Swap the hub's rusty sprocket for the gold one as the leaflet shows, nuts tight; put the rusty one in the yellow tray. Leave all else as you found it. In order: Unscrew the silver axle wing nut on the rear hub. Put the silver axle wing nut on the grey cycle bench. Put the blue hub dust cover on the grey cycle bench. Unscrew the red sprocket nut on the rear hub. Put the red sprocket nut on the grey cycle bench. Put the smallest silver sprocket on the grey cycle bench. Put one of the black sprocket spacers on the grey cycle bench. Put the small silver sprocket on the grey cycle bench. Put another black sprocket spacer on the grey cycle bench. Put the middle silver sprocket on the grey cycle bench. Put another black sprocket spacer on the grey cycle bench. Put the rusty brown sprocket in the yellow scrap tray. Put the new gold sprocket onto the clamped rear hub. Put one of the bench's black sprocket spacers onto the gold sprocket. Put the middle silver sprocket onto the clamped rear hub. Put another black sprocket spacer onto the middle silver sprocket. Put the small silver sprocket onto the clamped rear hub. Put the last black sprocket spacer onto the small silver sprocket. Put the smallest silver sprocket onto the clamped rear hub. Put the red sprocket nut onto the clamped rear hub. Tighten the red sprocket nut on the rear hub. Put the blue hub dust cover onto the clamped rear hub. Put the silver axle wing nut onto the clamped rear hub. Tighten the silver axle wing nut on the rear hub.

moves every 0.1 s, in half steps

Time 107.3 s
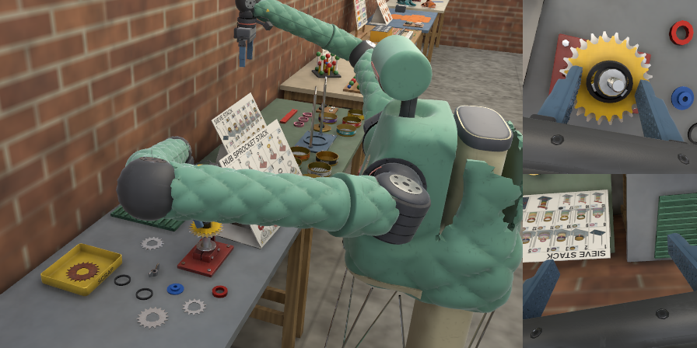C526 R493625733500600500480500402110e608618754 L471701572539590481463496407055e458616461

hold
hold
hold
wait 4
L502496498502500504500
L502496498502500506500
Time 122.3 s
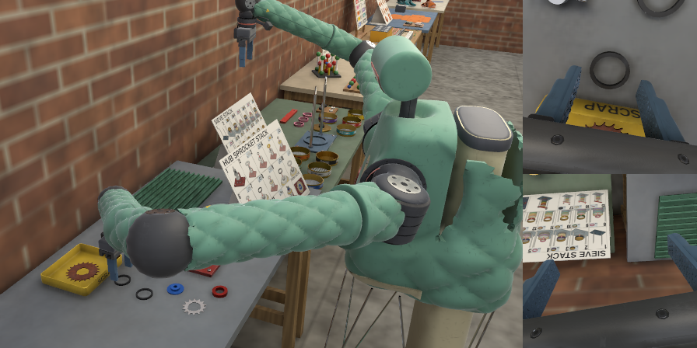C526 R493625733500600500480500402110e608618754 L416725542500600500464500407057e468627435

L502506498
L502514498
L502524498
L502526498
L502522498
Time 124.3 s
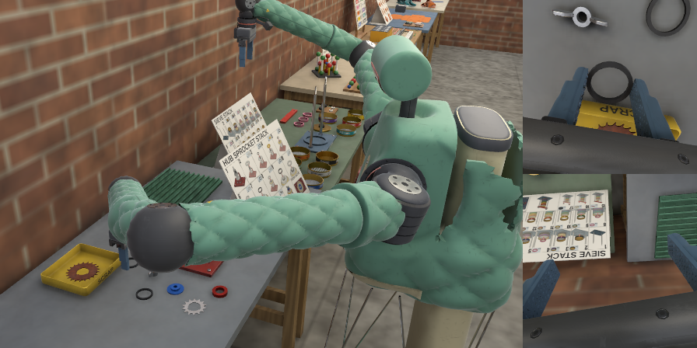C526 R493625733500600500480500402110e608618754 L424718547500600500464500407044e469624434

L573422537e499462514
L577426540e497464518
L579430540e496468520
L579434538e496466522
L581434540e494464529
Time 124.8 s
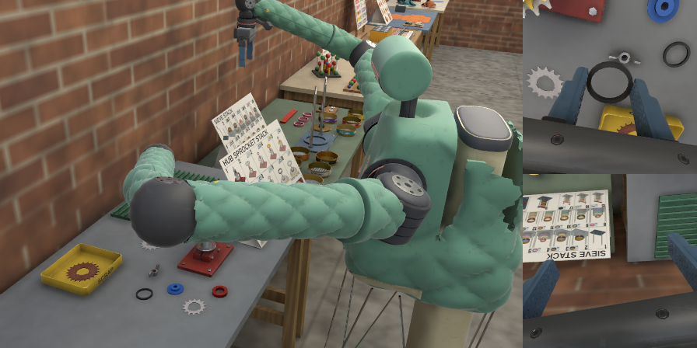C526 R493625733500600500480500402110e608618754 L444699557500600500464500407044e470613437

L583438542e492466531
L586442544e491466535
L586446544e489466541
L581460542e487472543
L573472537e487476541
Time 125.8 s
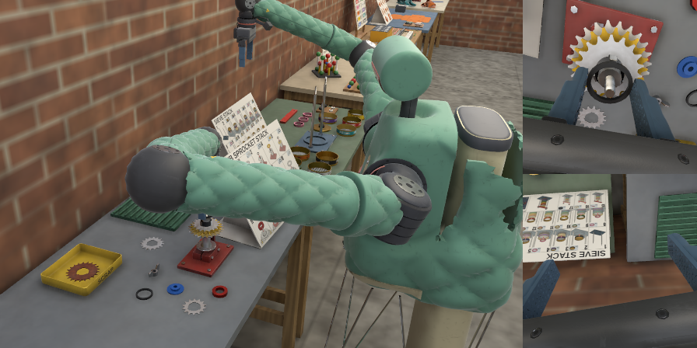C526 R493625733500600500480500402110e608618754 L471696572500600500464500407044e465605450

L502528498
L502512498
L502502498
hold
hold
L502500498
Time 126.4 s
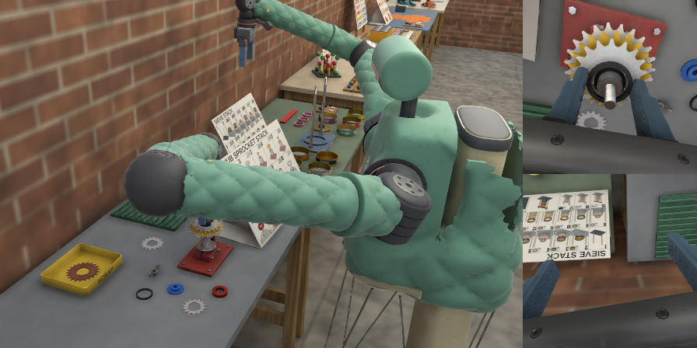C526 R493625733500600500480500402110e608618754 L471699572500600500464500407044e464608451

L502502498
L502502498
L502502498
hold
hold
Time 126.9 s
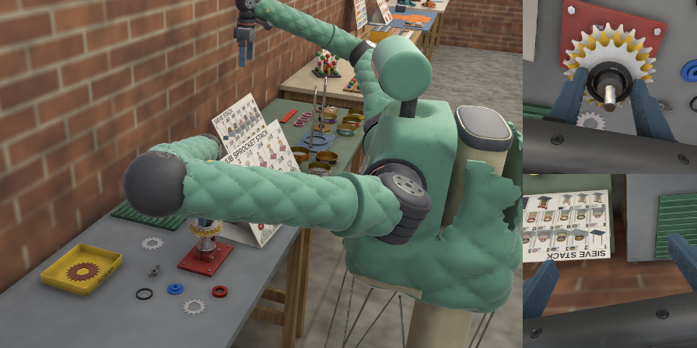C526 R493625733500600500480500402110e608618754 L471699572500600500464500407044e464608451

hold
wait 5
L504504500
L504510500
L504512500e493508511
L504510500502500500511e495506508
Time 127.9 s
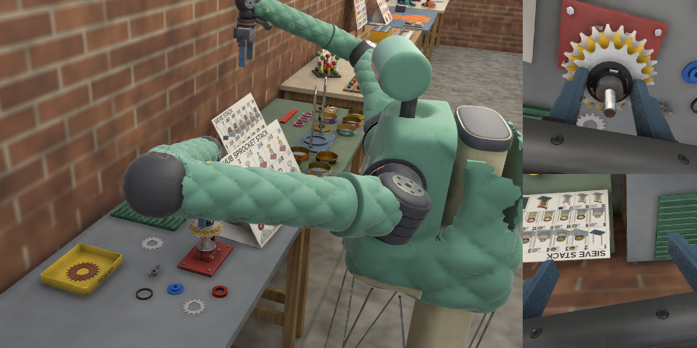C526 R493625733500600500480500402110e608618754 L471701572500600499464499407044e464609452

L504506500
hold
hold
hold
hold
L500488496
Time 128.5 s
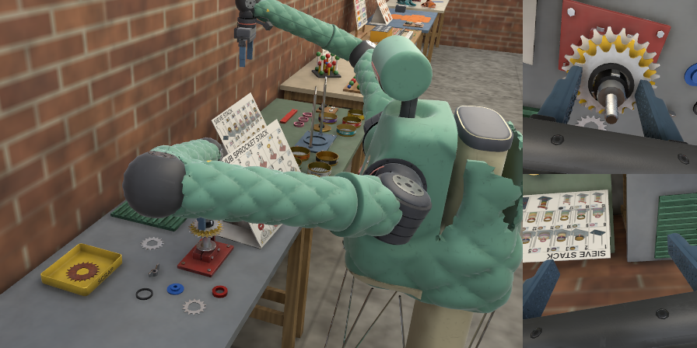C526 R493625733500600500480500402110e608618754 L472702572500600500464500407055e464609452

L498476498
L488468503
L475470508500500500526
L451486518
L430504525e483512535
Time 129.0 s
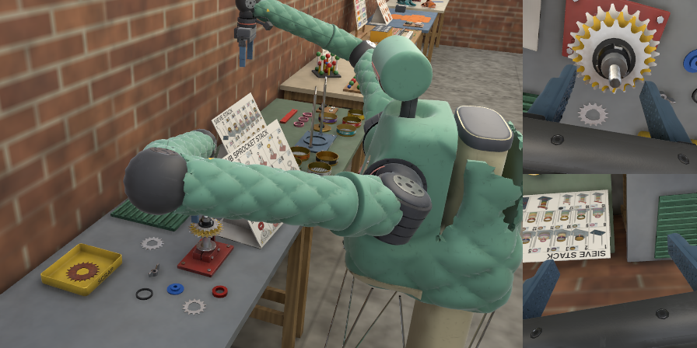C526 R493625733500600500480500402110e608618754 L466697574500600500464500407076e464607453

L414524533e475522546
L410536533e474530548
L412548533e472540550
L416552530e472544552
L420560528e472548554
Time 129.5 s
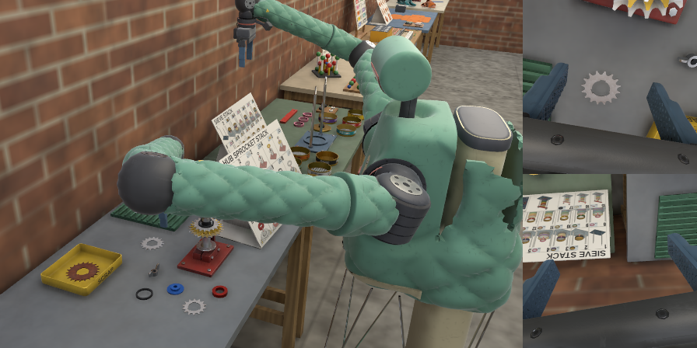C526 R493625733500600500480500402110e608618754 L443707583501600500464500407081e458614463

L424564528e474550554
L438566523e478550548
L455562515e481548542
L477546508e486538531
L492532501e491528519
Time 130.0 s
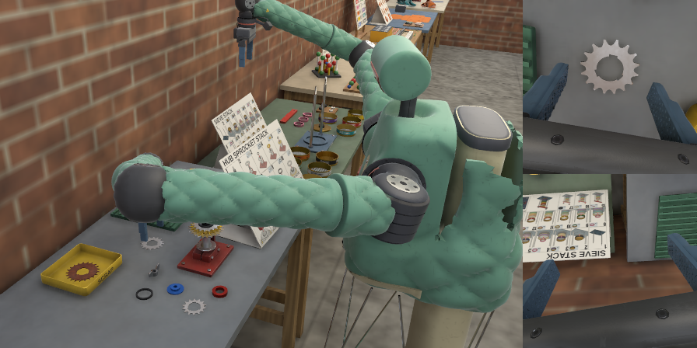C526 R493625733500600500480500402110e608618754 L428723589501600500464500407081e453624472

L500512498
hold
hold
hold
L502506498
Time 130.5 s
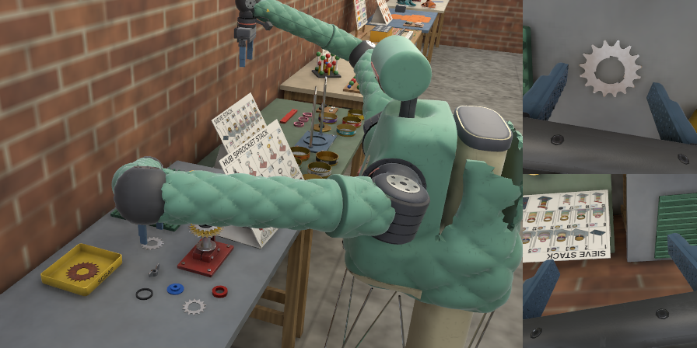C526 R493625733500600500480500402110e608618754 L428725589500600500464500407081e453625473

L502516498
L502526498
L500528498
L500524498
L502514498
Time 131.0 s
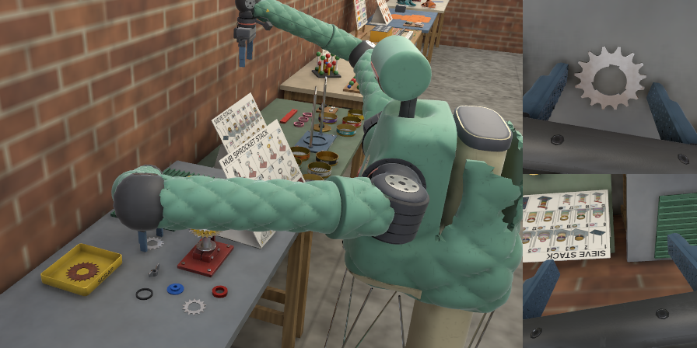C526 R493625733500600500480500402110e608618754 L428732589500600500464500407081e453629473

L504504498
L504500498500500500478
hold
hold
hold
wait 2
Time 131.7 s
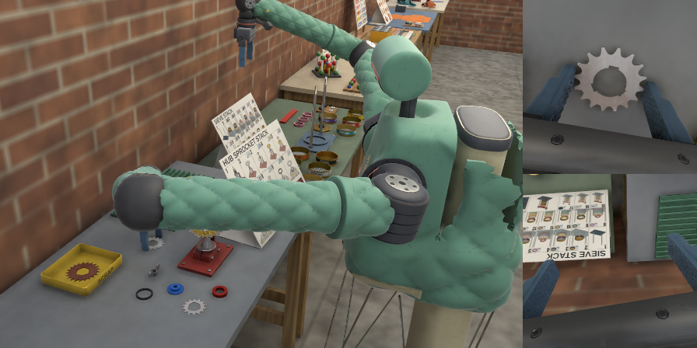C526 R493625733500600500480500402110e608618754 L428732589500600500464500407068e452630474

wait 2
L502490498
L502478498e499492510
L506454496e502480502
L514434493e506470494
L525416488e509464485
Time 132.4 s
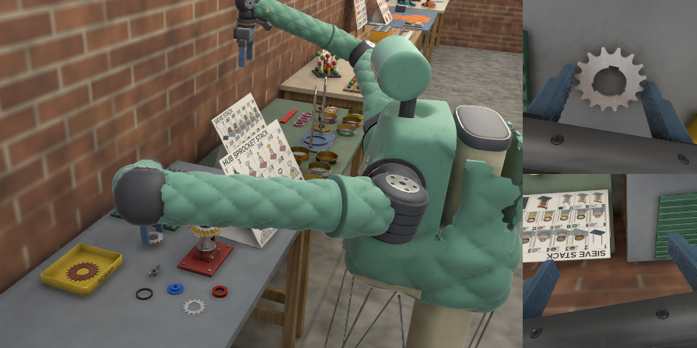C526 R493625733500600500480500402110e608618754 L429724589500600500464500407068e454625472

L537408485e512456479
L547408478e514456479
L556412478e516458475
L564414473e518460473
L566422473e518462473
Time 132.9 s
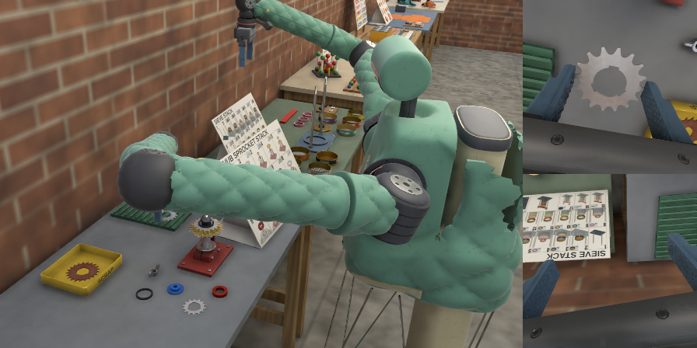C526 R493625733500600500480500402110e608618754 L441702584500600500464500407068e459612463

L572426471e520464470
L576430470e520468472
L582438466e522470470
L582446466e520472472
L574468470e514482477
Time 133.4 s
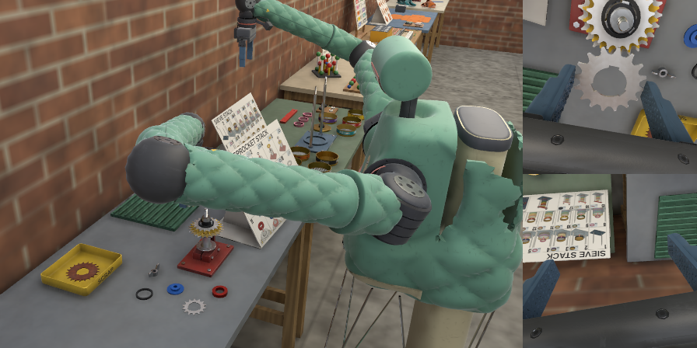C526 R493625733500600500480500402110e608618754 L459687577499600500464500407068e466602453

L564488473
L543518481
L523538488
L512554495
L506558498e481534515
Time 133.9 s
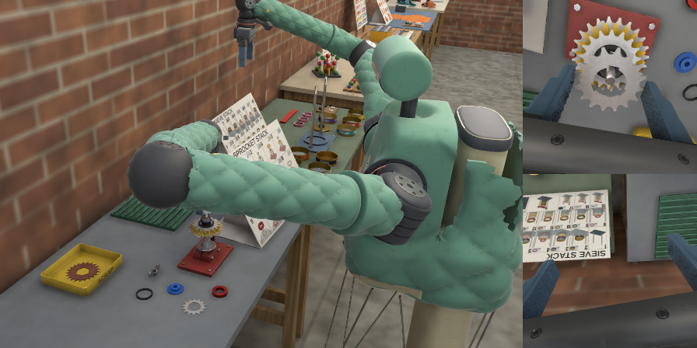C526 R493625733500600500480500402110e608618754 L471689572500600500464500407068e466604450

L502546498e485524515
L502528498e489518511
L504512498e493510509
hold
hold
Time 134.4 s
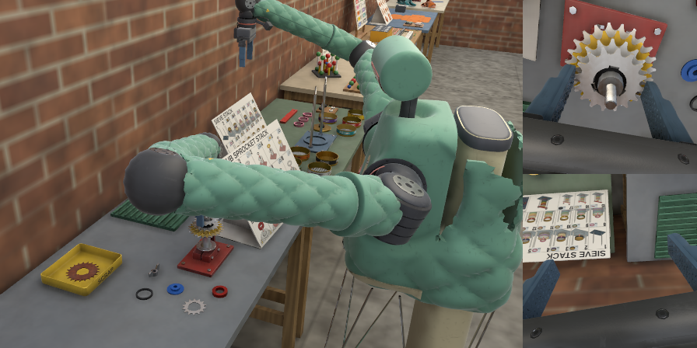C526 R493625733500600500480500402110e608618754 L471698572500600500464500407068e464607451

hold
L500498498
L500500498
L502502496
L502502496
L502500498
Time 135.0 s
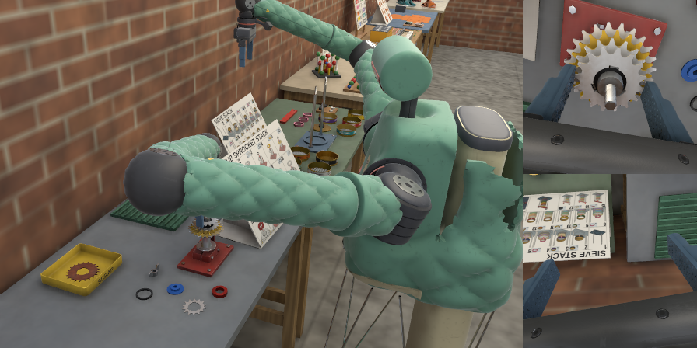C526 R493625733500600500480500402110e608618754 L471699572500600500464500407068e464607451

hold
L502498498
hold
L502498498
L502502498
L502506498
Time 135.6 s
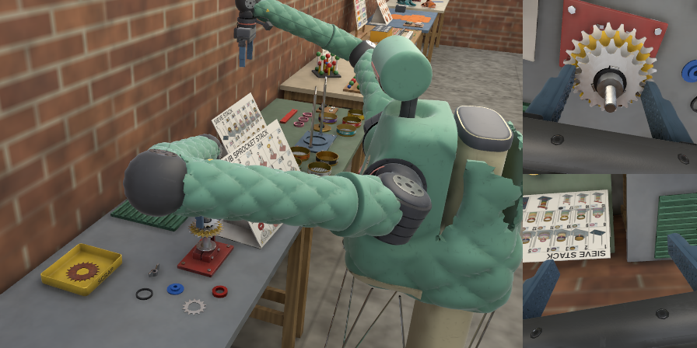C526 R493625733500600500480500402110e608618754 L471700572500600500464500407068e464608451

L502506498
L502504498500500500511
L502502498
hold
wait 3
L502488498
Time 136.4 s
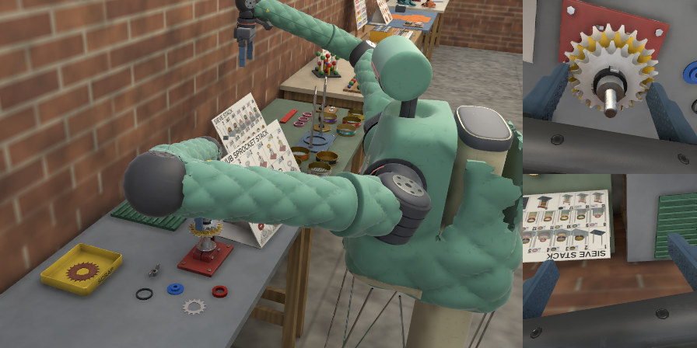C526 R493625733500600500480500402110e608618754 L471701572500600500464500407079e464608452

L500476496
L487464493
L471462484500500500478
L446476470e512498471
L426494455
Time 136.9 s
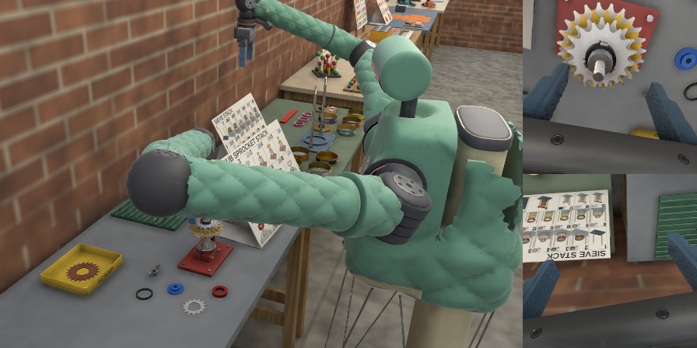C526 R493625733500600500480500402110e608618754 L465694569500600500464500407077e467606447

L420514444
L421528434
L428536427e515536453
L436542425e517534453
L446548422e517536457
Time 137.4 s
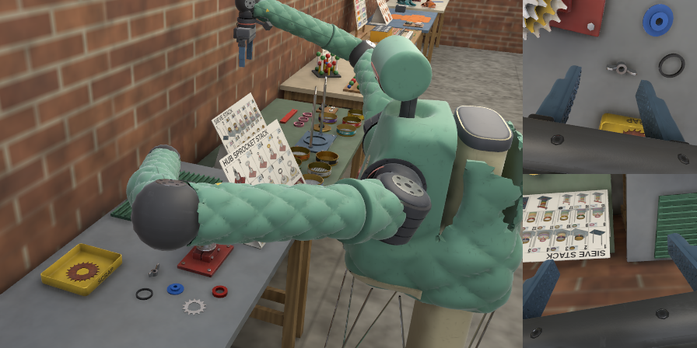C526 R493625733500600500480500402110e608618754 L445702552501600500464500407057e472614433

L454552419e519536456
L460558417e521540454
L468560422e519542458
L479560431e516538467
L488556447e510532477
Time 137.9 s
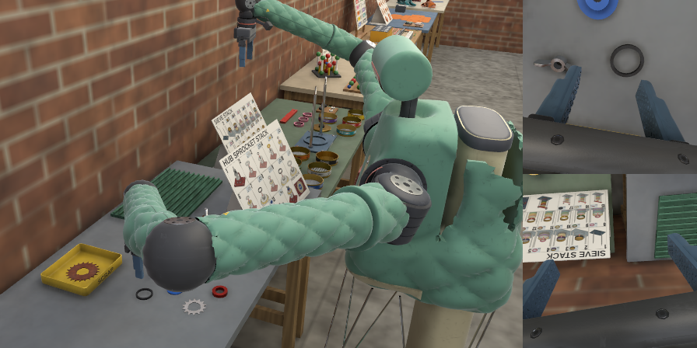C526 R493625733500600500480500402110e608618754 L435718532501600500464500407057e478624420

L496544468e500522496
L499530486
L500512496
hold
hold
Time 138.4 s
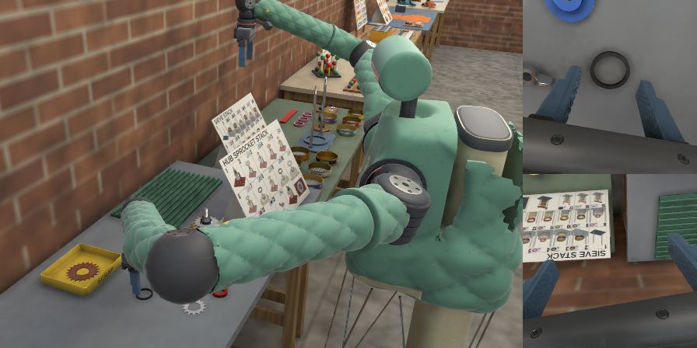C526 R493625733500600500480500402110e608618754 L434725529500600500464500407057e479627418

hold
L502506498
L502516498
L502524498
L500528498
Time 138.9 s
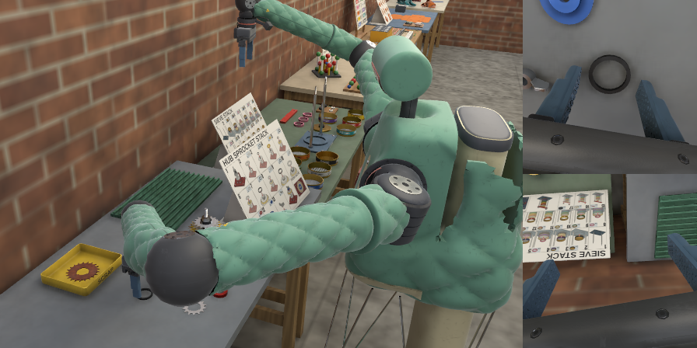C526 R493625733500600500480500402110e608618754 L434728528500600500464500407057e479628419

L500522498
L502512498
hold
hold
L502498498502502500478
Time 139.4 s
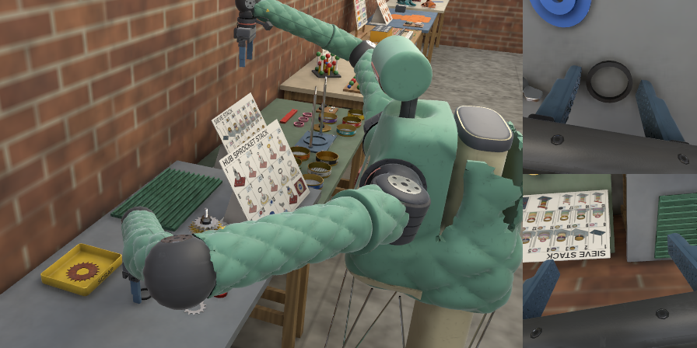C526 R493625733500600500480500402110e608618754 L434732528500600500464500407057e478630419

hold
L502498498500500500500
hold
hold
hold
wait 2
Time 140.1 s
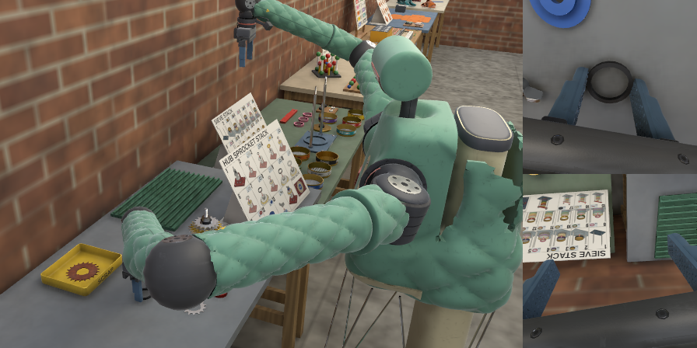C526 R493625733500600500480500402110e608618754 L434732528500600500464500407044e478630419

L502488498
L502474500e496488506
L511454509e497478508
L522436522e495474510
L533422536e491466519
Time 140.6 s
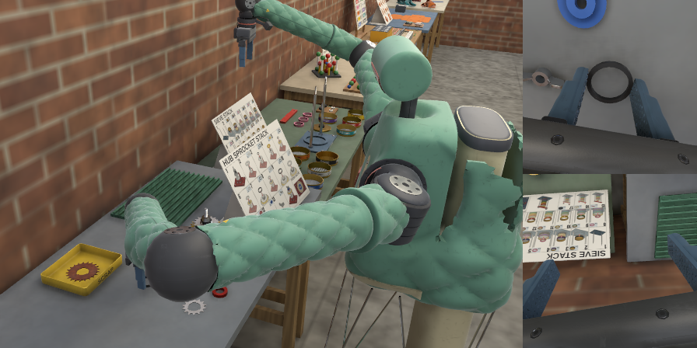C526 R493625733500600500480500402110e608618754 L436724531500600500464500407044e479626419

L542418547500500500500e486464527
L548420553e483464535
L550422556e481464538
L555426558e479462544
L555426560e478460550
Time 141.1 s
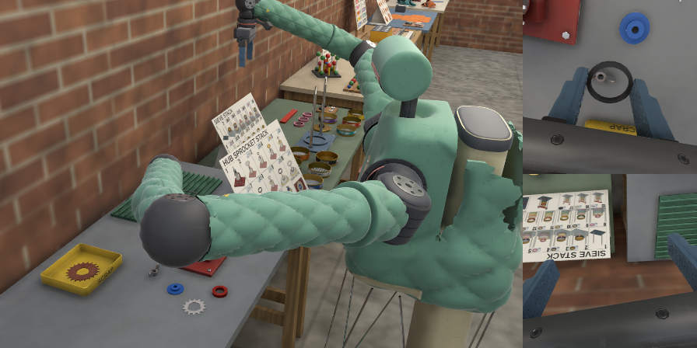C526 R493625733500600500480500402110e608618754 L449701547500600500464500407044e476615426

L559430562e478460552
L559432564e476460558
L561438568e475462562
L561444568e475462566
L559460564e473474566
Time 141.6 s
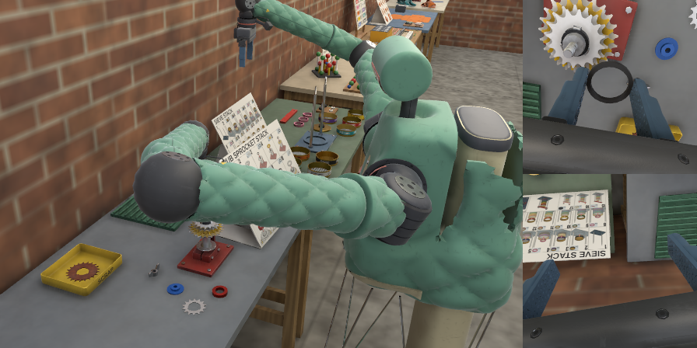C526 R493625733500600500480500402110e608618754 L465686565500600500464500407044e471604440

L548478553e476480558
L535508536
L522530520
L511552507
L504560500
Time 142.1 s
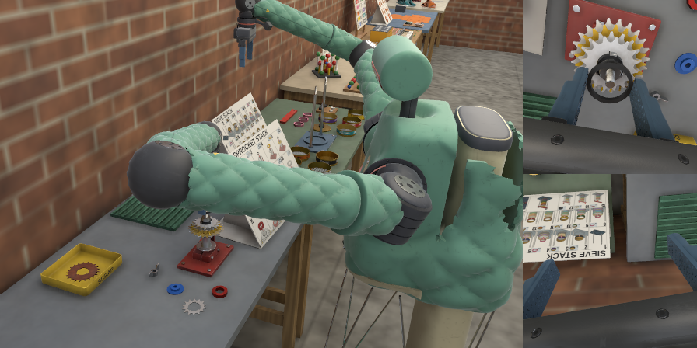C526 R493625733500600500480500402110e608618754 L471692572500600500464500407044e466603450

L502550498
L502530498
L502512498e493506511
hold
hold
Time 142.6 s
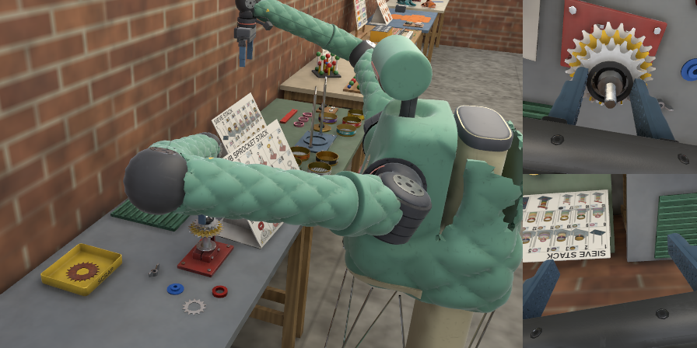C526 R493625733500600500480500402110e608618754 L471698572500600500464500407044e464607451

L502498498
hold
L502500498
L502502498
L502504498
L502502498
